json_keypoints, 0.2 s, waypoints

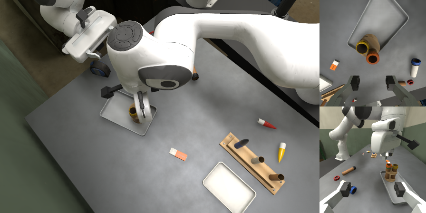R 672 -214 1021, -27 96 0, 96 27 0, 80. L 693 -1 1001, 0 0 -100, -48 -88 0, 48. Camera 797 242 1591, -19 -29 -94, -77 64 -4
{"right": {"points": [703.8, -330.1, 1020.6, 623.7, -227.7, 1020.9, 720.1, -201.1, 1020.7]}, "left": {"points": [692.7, -1.3, 1121.5, 676.7, -31.2, 1001.4, 709.6, 28.7, 1001.6]}}

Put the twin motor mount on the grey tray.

{"right": {"points": [703.4, -330.5, 1020.8, 623.4, -228.0, 1021.0, 719.9, -201.6, 1020.9]}, "left": {"points": [672.2, 10.3, 1136.5, 655.7, -19.5, 1016.4, 688.6, 40.4, 1016.5]}}
